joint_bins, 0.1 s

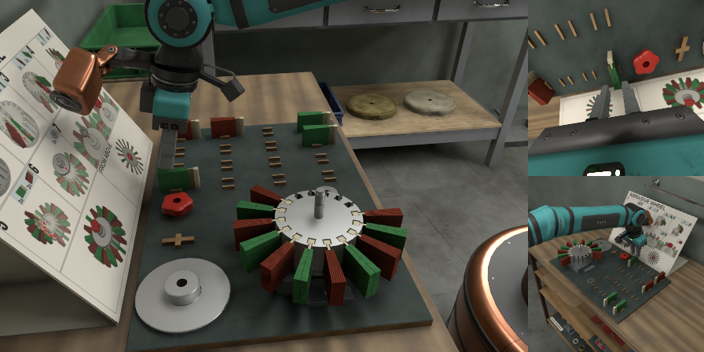R joints -4 22 81 1 65 -3, 917 64 76, 21 3 -98, -12 99 0, 22. Camera 755 647 441, 2 -82 -57, -100 -1 -1

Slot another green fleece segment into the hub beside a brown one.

128 128 130 128 126 128 52
